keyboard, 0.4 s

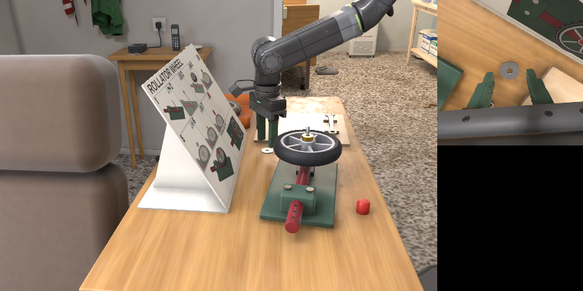R 112 422 982, 0 100 0, -41 0 91, 46. Camera 457, -1 41 91, 100 4 0

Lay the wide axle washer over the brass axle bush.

> f3
